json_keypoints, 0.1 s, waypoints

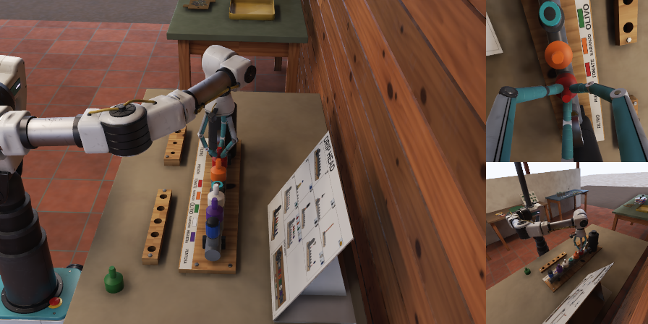R 627 66 130, -1 3 -100, -74 67 3, 13, tips 0 -13 198, 10 6 199, -12 8 199. Base. Camera 694 -1285 1024, 0 83 -56, 100 1 2
{"arm": {"points": [628.8, 61.8, 250.2, 639.5, 55.1, 129.7, 615.1, 76.9, 130.8], "thumb": [0.0, -13.3, 197.8], "index": [9.8, 5.7, 198.8], "middle": [-11.6, 7.5, 198.9]}, "base": [0.0, 0.0, 0.000]}

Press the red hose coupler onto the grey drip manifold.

{"arm": {"points": [629.2, 61.1, 252.7, 639.8, 54.5, 132.2, 615.9, 76.0, 133.2], "thumb": [0.0, -13.1, 197.8], "index": [9.8, 6.4, 198.5], "middle": [-11.8, 8.1, 198.7]}, "base": [-0.2, -0.2, 0.000]}
